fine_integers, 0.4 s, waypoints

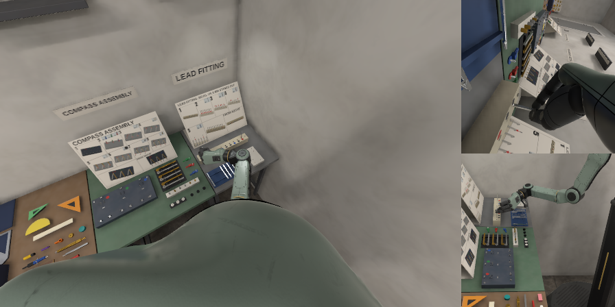R 590 305 891, 60 69 -41, -71 70 13, 0, tips 21 46 148, 22 66 150, 8 53 80, -13 50 71. Base. Head 14 56. Camera 99 18 1689, 54 14 -83, 25 -97 0
59036,30483,89116,-7059,19209,6383,0,2051,4591,14825,2232,6624,15034,843,5283,7974,-1342,5007,7127,0,0,0,2501,9801

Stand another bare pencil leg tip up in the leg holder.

59143,30496,86888,-7051,19218,6382,0,2166,5009,14713,2249,6105,14848,843,5301,7944,-1344,5004,7136,28,0,0,2501,9801
